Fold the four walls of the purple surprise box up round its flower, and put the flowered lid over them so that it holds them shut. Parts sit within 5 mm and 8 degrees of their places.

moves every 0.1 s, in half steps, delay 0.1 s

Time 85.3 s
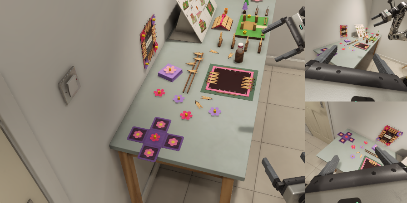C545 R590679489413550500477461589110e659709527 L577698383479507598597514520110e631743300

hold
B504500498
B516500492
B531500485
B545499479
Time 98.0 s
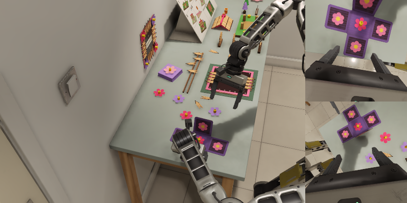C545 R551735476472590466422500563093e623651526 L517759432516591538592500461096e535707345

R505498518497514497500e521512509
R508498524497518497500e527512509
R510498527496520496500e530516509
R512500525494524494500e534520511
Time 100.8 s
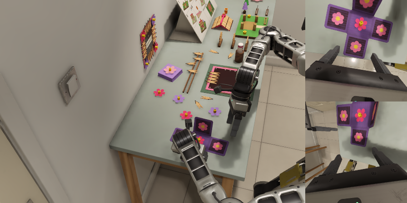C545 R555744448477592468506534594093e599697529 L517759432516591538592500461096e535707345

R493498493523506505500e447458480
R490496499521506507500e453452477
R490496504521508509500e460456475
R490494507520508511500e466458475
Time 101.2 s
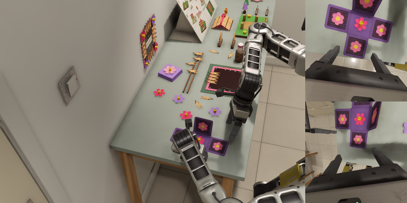C545 R553744447472595485509519598093e589687524 L517759432516591538592500461096e535707345

R490494510519506509500e473458479
R489494512517506508500e476464479
R490494510514506508500e480470481
R490494510511506508500e485470483
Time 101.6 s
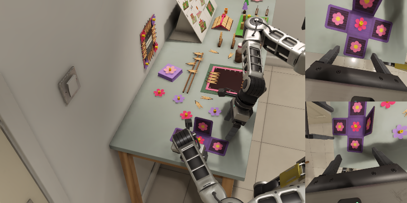C545 R551743449465594499513506599093e583679519 L517759432516591538592500461096e535707345

R493494510510504507500e491474489
R496496507507502504500e494482492
R497496503504502504500
hold
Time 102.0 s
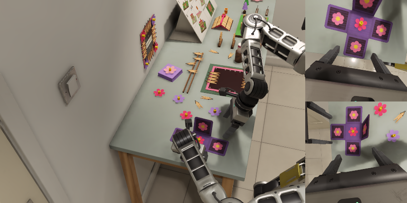C545 R550741451460592506516500599093e582675517 L517759432516591538592500461096e535707345

hold
R498516496500506500503
R497534489501512501500
R495552482500518503500
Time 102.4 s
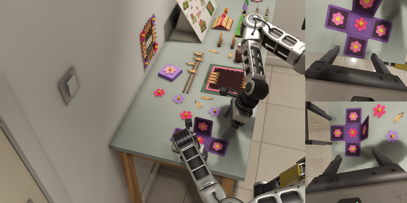C545 R549743450460591508519500598096e579677515 L517759432516591538592500461096e535707345

R494562478500522506500 L500502500500500500497
R492568479502524504500e452544449 L499516501
R492566479502522504497 L497532500
R497550486500514503500 L497536500
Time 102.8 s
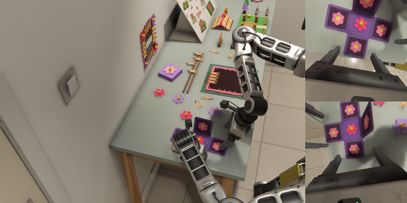C545 R548757446459590516535500594096e569687505 L517761432516591537592500461093e536708345

R500534494499506501495 L500530500
R500526500500502500500 L500516500
R500524500 L500508500500500500480
R499516499
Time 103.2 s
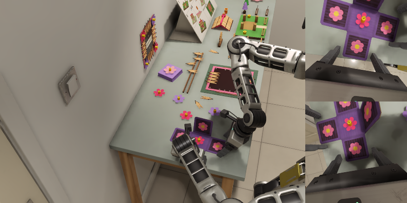C545 R548765445459589518540500592091e568692503 L516765432516591538592500461093e536710346

hold
hold
R500508500499500499482
hold
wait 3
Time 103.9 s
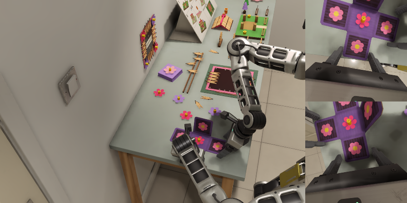C545 R548765445458589518540500592091e568692503 L516765432516591538592500461076e536710346

hold
hold
hold
L501492501
L502474504501500499500
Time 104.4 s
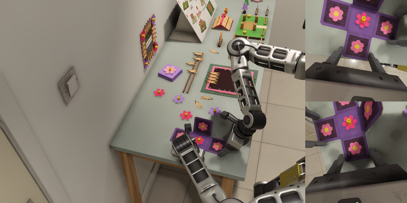C545 R548765445459589518540500592076e568692503 L516765432516591537592500461076e536710345

L505450513
L509440522506500497500
L516444538506500497500
L522454549506500497500
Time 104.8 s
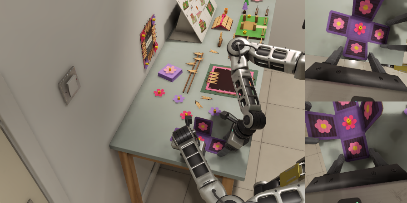C545 R548765445459589518540500592076e568692503 L518754437517590540592500461076e535705347

L528466560506500497500
L528482566507500496500
L530504567507502496500
L527522564507502496500
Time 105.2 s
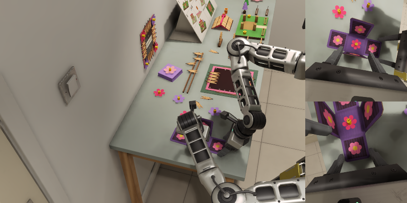C545 R548765445459589518540500592076e568692503 L524749450519588544592500461076e534705357

L524538553506500497500
L518548539504500498500
L509536520
R499508501500500500500 L502518504
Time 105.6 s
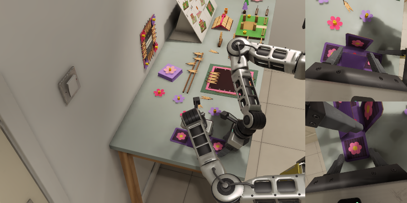C545 R548765444459589518540500592076e568692503 L528756460520586548592500461076e536709364

L498508496
hold
L497502492501500499500
L490484479507500496500
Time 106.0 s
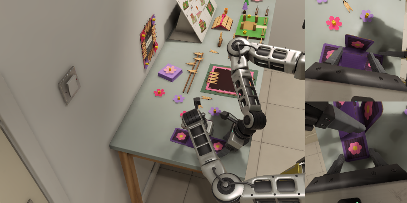C545 R548765444458589518540500592076e568692503 L528756460520585548592500461076e536709364

L484464462511502494500
L475462445515502493500
R499506501 L472472437520500491500
R497494503496500490500 L472490434520500491500
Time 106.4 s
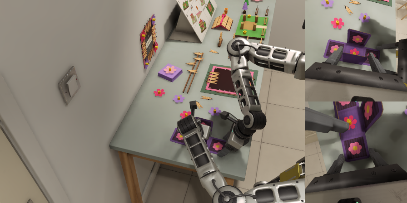C545 R548765444458589518540500592076e568692503 L524749450525578558592500460076e536711351

R494476506493500482500 L472504437515500493500
R486454509490502479500 L478512454511500494500
R478442512490502479500 L488516472
R464444518494500486500e519460521 L495512487501500499500
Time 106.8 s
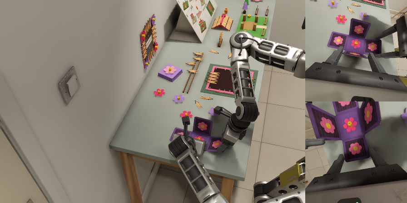C545 R545757446472595512540500592076e572686508 L520750440528571565592500460076e538715341

R450452521497500494500e513464512 L498506496
R440468525499500499500
R433484530499500499500
R431504531499502499500
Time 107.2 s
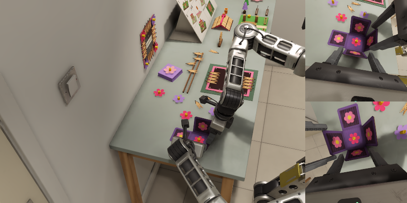C545 R533749451476597510539500592076e574681510 L519750439528571565592500460076e539715340

R433522530499502499500
R445538525500500497500
R458546518500500497500
R479534510
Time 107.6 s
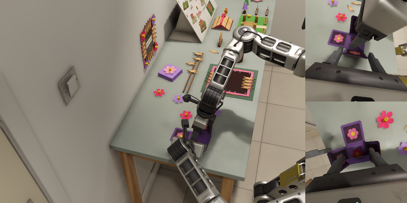C545 R521755457478597510540500592076e572685509 L520751439528571565592500460076e538715340

R496516502
hold
hold
R504504498499500499510
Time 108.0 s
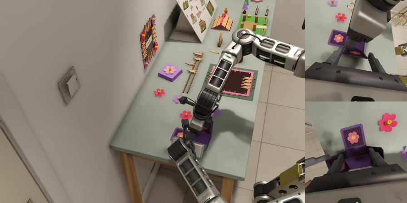C545 R520757457478597510540500592076e572686509 L520751439528571565592500460076e539715341

R504504498499500499508
R501502499
hold
R494486500
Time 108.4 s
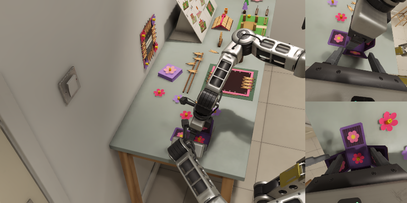C545 R520758457478597509540500592084e572686509 L520751439528571565592500460076e539715340

R486464506498500496500
R468452513497502492504
R448460522494502489500
R437486528494500489510
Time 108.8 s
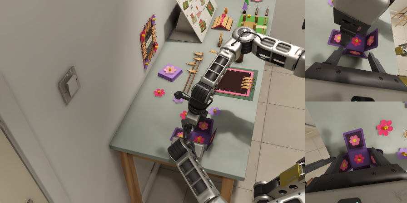C545 R513749460484598507541500591088e571683507 L520751439528571565592500460076e539715340

R436520530495500487500
R445544525495500487500
R457556519494500489500
R472556512496500493497
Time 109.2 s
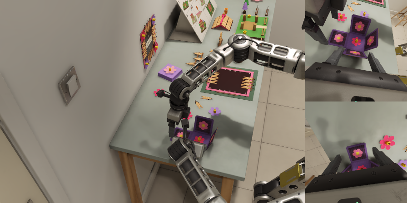C545 R501757465493600503541500591095e566689500 L520751439528571565592500460076e539715340

R489548506
R499538501
R500532500501500501495
R500524500
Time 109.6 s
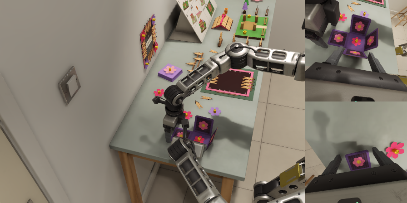C545 R500765466494600503541500591090e565694498 L520751439528571565592500460076e539715340

R500512500
R500508500500500500483
hold
hold
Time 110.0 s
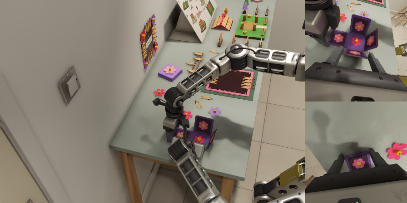C545 R500766466494600503541500591076e565694497 L520751440528571565592500460076e539715340

hold
R503500500502500504500
R503482500505500513500
R508460497509500520500e515462528 L500500500500500500500e500502500
R517442491510500524500
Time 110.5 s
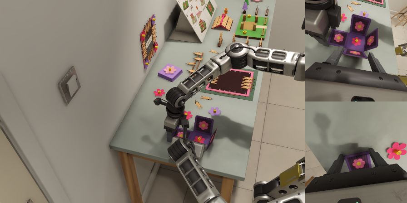C545 R500763466488599505541500591076e567691501 L520751439528571565592500460076e539716340

R529440487509500520500
R543446481506500511500 L499500501
R555460475503500506500
R563476472502500504500
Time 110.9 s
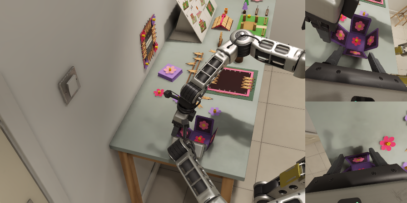C545 R507751462475596511540500591076e571683507 L520751439529571564592499460076e539716341

R567496470502500504500
R569516469502500504500
R562534470503500503500 L502498507
R550550476503500503500 L507492518
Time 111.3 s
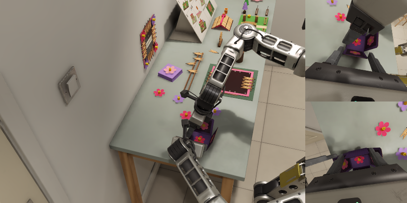C545 R522750456470595513540500592077e573682510 L520751440528571565592500460076e538715341

R531544485 L510492521
R513526493499500501500e497504497 L507496513
Re499498499
R497504500500500500500
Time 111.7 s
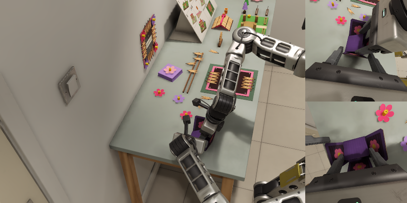C545 R528757453469594514540500592076e573684509 L521749443527571565592500461076e538715342

hold
hold
L503502500499502499534
hold
L500502500
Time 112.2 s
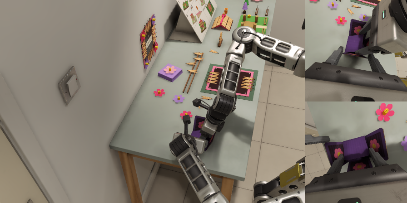C545 R528757453469594514540500591076e573684509 L521749443528571565592500460099e538715343

hold
L500512497510500496500
L503536491528500488500
L507550493539500482500
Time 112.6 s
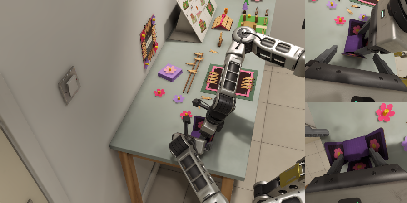C545 R528757453469594513540500591076e573684509 L521751442530567568592499460110e540720341

L511546508543500481500
L515532522538500484500
L515522528528500488500
R500500500500500500508 L506512522518500493500
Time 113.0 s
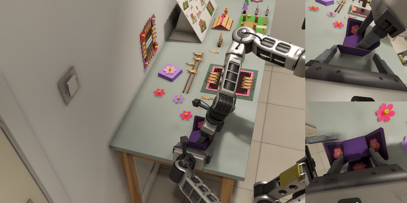C545 R528757453469594513540500592076e573684509 L524760444537540584592499460110e548733342

L495504514508500497500
R499488501 L490500507503500500464
R499464501
R500446500 L499500501
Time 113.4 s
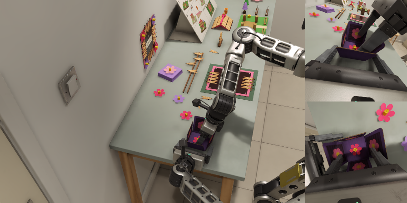C545 R527755454469594513540500591084e573683510 L523761447538534586591500460078e549734345

R501440499
R495450523500502500526
R486472561501504501500
R478488598501508501500
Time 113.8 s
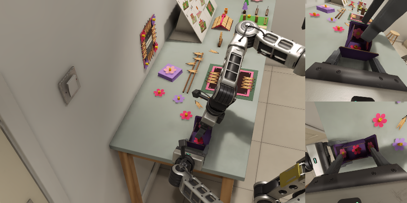C545 R527744457469594514541500591098e578678514 L523761447538534586592500460076e549734345

R476492618503508503500e562500554
R474494625503508503500e562500548
R474498625502508504500e559502540
R474504625502510504500
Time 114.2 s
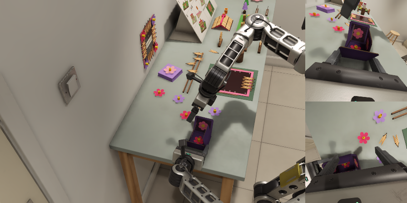C545 R521742482468593517546500589110e590678524 L523761447538534586592500460076e549734345

R474508622504510504500
R474514622504508504500
R474516625502508504500
R474516625502508504500
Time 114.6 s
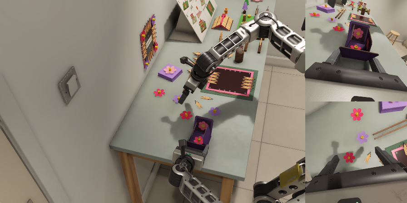C545 R515745509466592521552500585110e599682529 L523761447538534586592500460076e549735345

R474516622504508504500e507506504
R474516622504510504500
R474514622502510504500
R477516616502508504500
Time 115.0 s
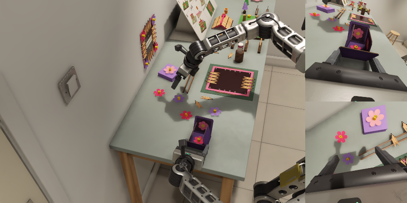C545 R510748536466591525558500582110e599685529 L523761447538534586592500460076e549735345

R478512604503506503500
R482510582503506503500
R484506557
R488504536501502501500
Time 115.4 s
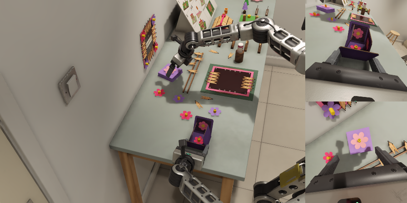C545 R506751557465590527562500579110e594688527 L523761447538534586592500460076e549735345

R493502519501502501500
R497502506
R500500503
hold
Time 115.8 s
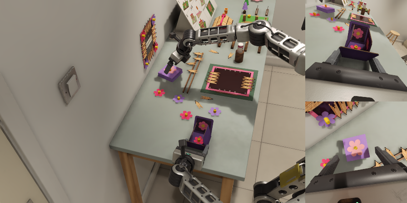C545 R505751560465589528562500578110e592689526 L523761447538534586592500460076e549735345

hold
hold
R492510506 L499500501492500503500
R485524513 L500502503483500506500
R482542516 L502504504475500509500
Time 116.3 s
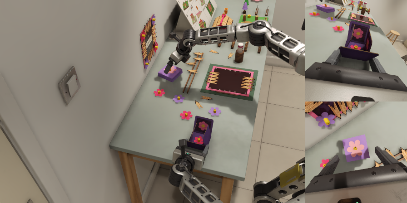C545 R504753561465589528562500578110e590691524 L523761448537538585592500460076e547733345

R482550516 L503506506469500512500
R487542510 L502504504468500513500
R493528504 L502504504471500513500
R499512501 L501504501476500510500
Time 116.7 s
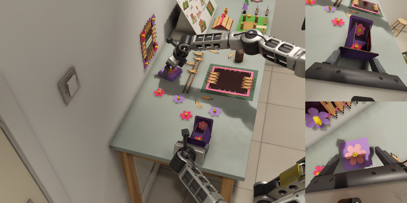C545 R501762564465589528562500578110e584697520 L523762449533559574592499460076e542725347

R500504500500500500475 L501502501483500506500
L500502500492500503500
hold
hold
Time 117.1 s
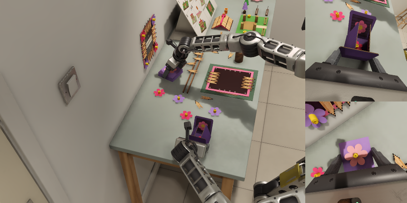C545 R500763564465589528562500578086e584697519 L524762449530567568592499460076e540722348

hold
hold
R500498500
R501484496
R503466491
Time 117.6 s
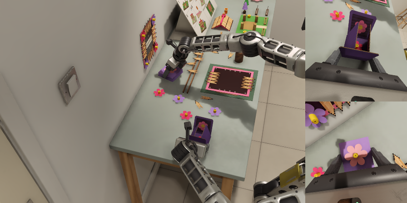C545 R501761564465589528562500578086e584696520 L523762449530567568592499460076e540722348

R507446476499498501500
R512434459497496503500
R518428437496494502500
R524432420494494503500
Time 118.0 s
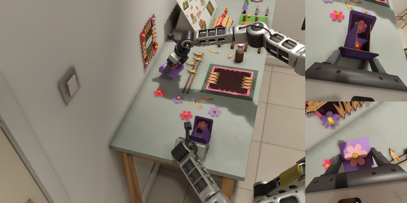C545 R503748555463589526560502580086e593688526 L523762449530567568592499460076e540722348

R528440407494492503500e551462524
R528448402492492503500
R529464395492492503500
R532480392492492503500
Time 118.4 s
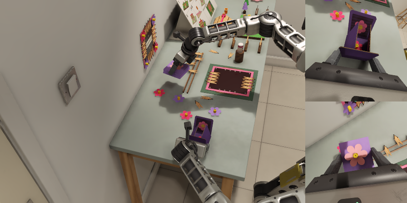C545 R509737534459589519555508583086e603681531 L524762449530567568592499460076e541722348

R533488388492490503500
R531492386492490503500
R533496385492490503500e507492501
R533496385492490503500
